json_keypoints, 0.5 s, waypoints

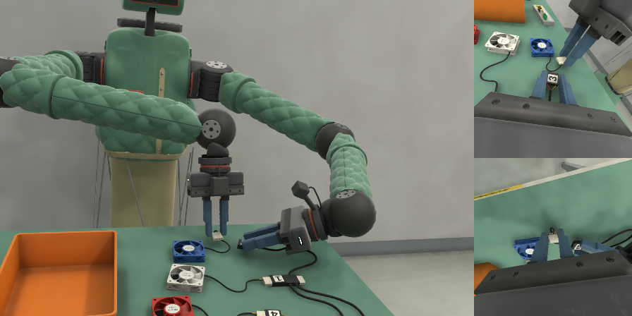R 877 160 29, 26 6 -96, -10 99 3, 20. L 927 221 30, -29 -85 -44, -95 32 0, 23. Camera 1680 14 442, -93 20 -30, 18 98 10
{"right": {"points": [845.5, 152.5, 144.7, 879.2, 139.8, 28.5, 875.1, 179.6, 29.9]}, "left": {"points": [961.1, 323.1, 82.4, 906.5, 227.5, 30.2, 947.2, 213.8, 30.2]}}

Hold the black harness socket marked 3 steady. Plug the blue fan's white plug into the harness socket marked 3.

{"right": {"points": [844.7, 134.5, 147.6, 879.9, 139.6, 32.6, 870.4, 157.6, 32.3]}, "left": {"points": [976.9, 299.1, 86.8, 915.0, 210.2, 34.0, 932.7, 200.3, 34.0]}}
